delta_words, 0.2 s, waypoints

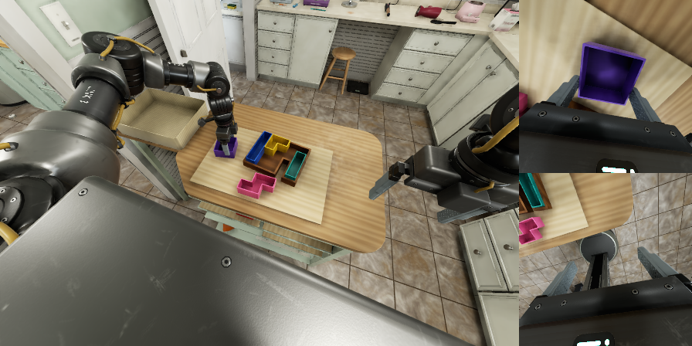R 280 309 130, 0 100 0, 92 0 -39, 110. L -132 582 525, 1 100 0, 12 0 99, 89. Base. Head 23 57. Camera 636, 0 84 54, 100 0 0

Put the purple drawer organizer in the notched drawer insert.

R right 0 L right 0 cw 1 close 5 B500500500 E500500
